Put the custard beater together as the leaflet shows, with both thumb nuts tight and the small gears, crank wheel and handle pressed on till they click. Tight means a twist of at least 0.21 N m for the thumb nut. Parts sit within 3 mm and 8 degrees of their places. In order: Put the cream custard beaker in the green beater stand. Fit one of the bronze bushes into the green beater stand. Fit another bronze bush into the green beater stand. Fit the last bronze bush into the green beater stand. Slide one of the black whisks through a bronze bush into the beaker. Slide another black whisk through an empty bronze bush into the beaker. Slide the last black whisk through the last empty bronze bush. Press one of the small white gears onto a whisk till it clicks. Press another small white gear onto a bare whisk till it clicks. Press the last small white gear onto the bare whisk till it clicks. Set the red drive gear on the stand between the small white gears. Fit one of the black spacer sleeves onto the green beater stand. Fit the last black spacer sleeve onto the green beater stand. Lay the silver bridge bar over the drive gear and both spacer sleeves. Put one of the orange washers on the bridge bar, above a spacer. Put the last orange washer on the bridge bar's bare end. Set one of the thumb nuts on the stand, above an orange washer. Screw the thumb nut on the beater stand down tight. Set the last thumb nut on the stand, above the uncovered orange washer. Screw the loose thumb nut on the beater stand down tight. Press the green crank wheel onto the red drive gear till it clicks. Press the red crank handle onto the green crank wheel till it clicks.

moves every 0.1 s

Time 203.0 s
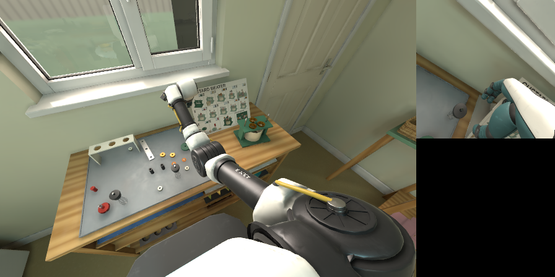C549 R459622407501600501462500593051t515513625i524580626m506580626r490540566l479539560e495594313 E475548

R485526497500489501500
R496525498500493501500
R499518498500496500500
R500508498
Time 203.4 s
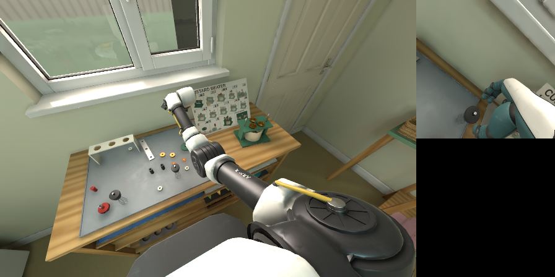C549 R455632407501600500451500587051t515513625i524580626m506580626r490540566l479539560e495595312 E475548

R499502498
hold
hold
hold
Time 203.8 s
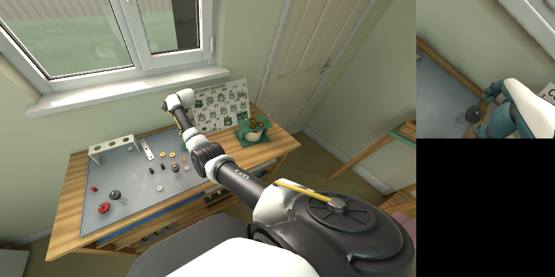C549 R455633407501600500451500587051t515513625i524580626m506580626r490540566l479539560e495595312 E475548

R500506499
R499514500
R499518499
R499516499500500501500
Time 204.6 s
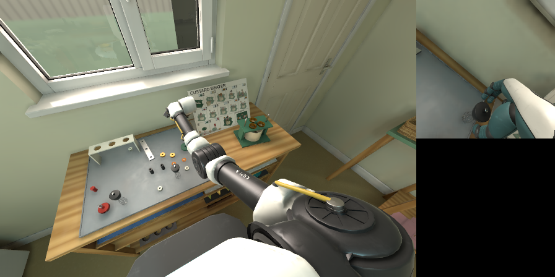C549 R455643407500600500451500587051t515513625i524580626m506580626r490540566l479539560e496596312 E475548

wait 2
Rt500504500i500495500m500494500
hold
Rt500505500i500494500m500494500
Rt500505500i500494500m500494500
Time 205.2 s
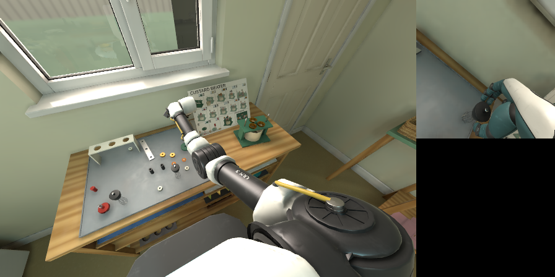C549 R455643407500600500451500587042t515517625i524575626m506574626r490540566l479539560e496596312 E475548

Rt500505500i500494500m500494500
Rt499505500i500494500m500494500
Rt499501500i499494500m500499500
Rt500507498i499497499m500497498
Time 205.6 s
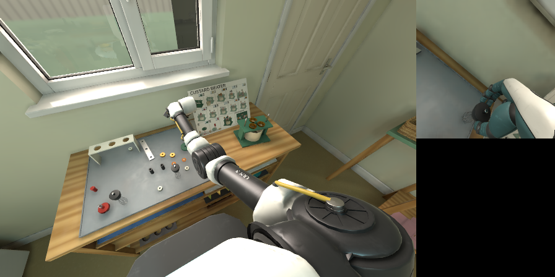C549 R455643407500600500451500587035t515519625i524569626m506570626r490540566l479539560e496596312 E475548

Rt501513497i499496499m500495498r500500497l500500498
Rt502518496i499494498m500493498l501500497
Rm500493498r500500497
Ri499492498m500492498r500500497l501501497
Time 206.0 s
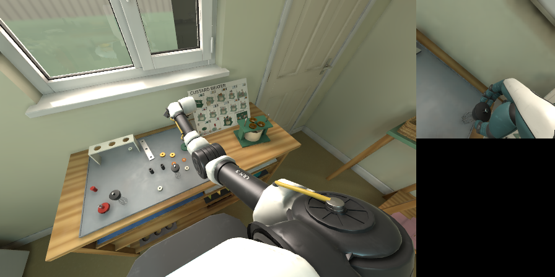C549 R455643407500600500451500587033t515521624i524570626m506570626r490540563l479539557e496596312 E475548

Rr500500497
Rr500500497l500500498
Rm500492497r500500497l500500498
R499497499
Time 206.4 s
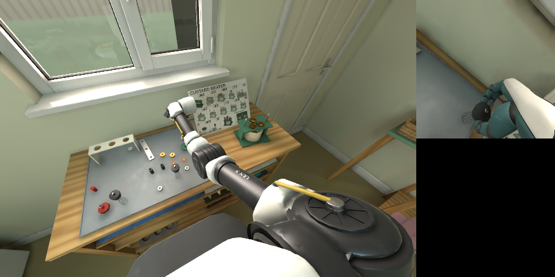C549 R455643407500600500451500587033t515521624i524569626m506569625r491540559l479540554e496596312 E475548

R499489498r500501497l500501498
R501480497500501500500
R511476490500504500500
R522477481500507500500r499501499l500501499
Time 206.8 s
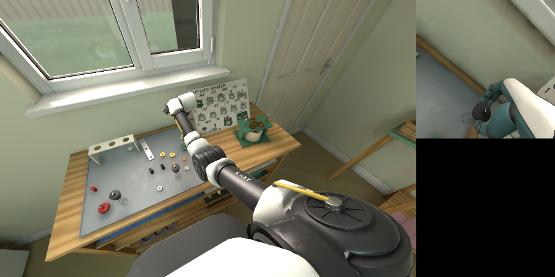C549 R458636405500600500454500589033t515521624i524569625m506569625r491541557l479541552e497598310 E475548

R533481473500509500500
R540484469500510499500
R544487468500510499500r500502499
R545487469499510500500
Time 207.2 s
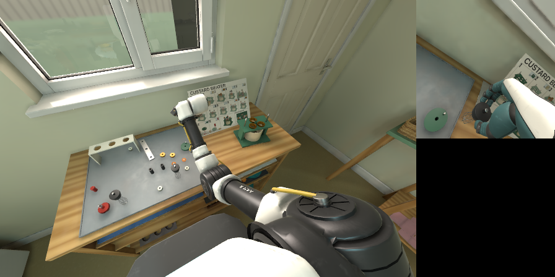C549 R475630393500600501467499595033t515521624i524569625m506569625r490543556l478542551e502612301 E475548

R547486474499510500500
R549485478499511499500
R551485483499511499500
R551485487499510500500
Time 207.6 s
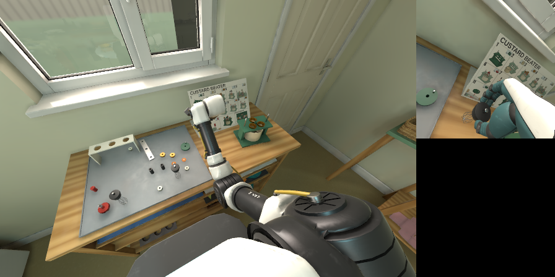C549 R495625385500600500482500598033t516521624i524569625m506569625r490543556l478542551e514619297 E475548

R553484490500510500500
R553484493500510499500
R553483497500510499500
R553483500499511500500
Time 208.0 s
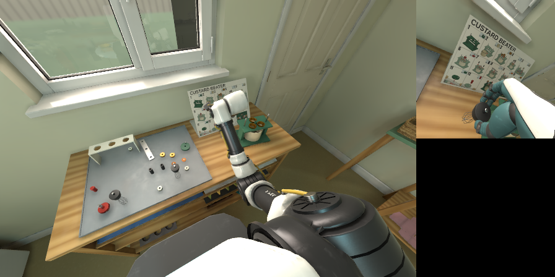C549 R518618383500600501497499600033t516521624i524569625m506569625r490543556l478542551e534621299 E475548

R551484502500510500500
R551484505500510500500
R551483509500510500500
R551483512500511500500
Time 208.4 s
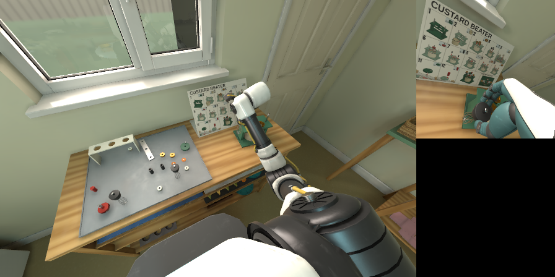C549 R539613386500600500512500599033t516521624i524569625m506569625r490543556l478542551e560613302 E475548

R549485516500511499500
R548485520500510499500
R546485526500510500500
R543486529501510500500
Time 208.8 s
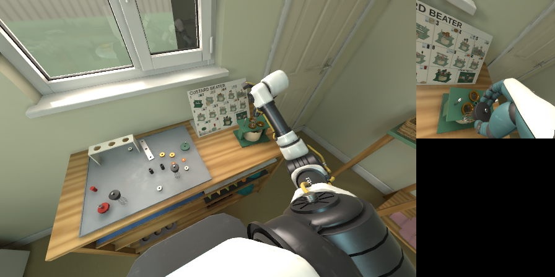C549 R559607396500600499527501596033t516521624i524569625m506569625r490543556l478542551e574601306 E475548

R539489529501510500500
R536492527501510499500
R527503521500508499500
R516515512500506499500
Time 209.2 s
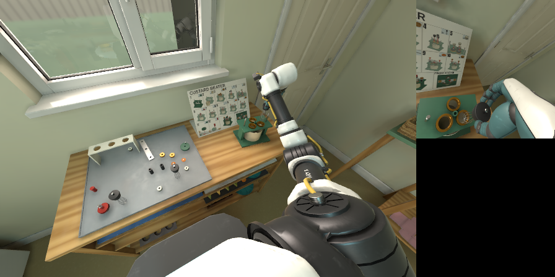C549 R573607406500600499539501592033t516521624i524569625m506569625r490543556l478542551e571595312 E475548

R507520505501504499500
R502516500501503499500
R499508498
hold
